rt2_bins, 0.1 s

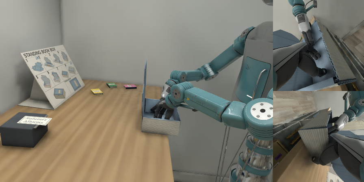R 519 -110 23, 62 -1 -79, 9 99 5, 36, tips 15 27 124, 21 80 125, 4 76 125. L 499 43 18, 24 4 -97, -22 98 -2, 47, tips 15 -16 124, 21 -77 125, 4 -78 125. Base. Camera 601 870 439, 2 -95 -32, -100 -5 8

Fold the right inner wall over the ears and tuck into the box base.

0 128 128 128 128 128 128 170 128 128 128 128 126 128 128 127 128 128 128 128 128 128 128 138 128 128 128 128 128 128 128 128 128 128 128 128
